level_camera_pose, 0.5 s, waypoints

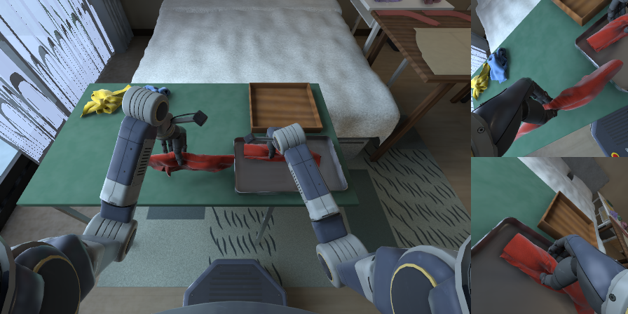R 128 629 454, 0 100 0, 4 0 100, 37, tips 14 21 124, 21 73 125, 4 73 125, -13 74 122, -28 76 109. L -163 530 350, 0 93 -37, 0 -37 -93, 0, tips 15 -35 126, 23 -51 126, 4 -50 125, -13 -48 122, -28 -49 109. Base. Head 0 57. Camera 1452, 0 83 56, 100 0 0
R532657364500600500504500600037t500500500i500500500m500500500r500500500l500500500 L459632337500593463500463407000t500500500i500500500m500500500r500500500l500500500 B500500500 E500500

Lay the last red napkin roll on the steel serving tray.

R534647363500600500503500600037m500501500 Lt503472489i497513495m500505498r500501500
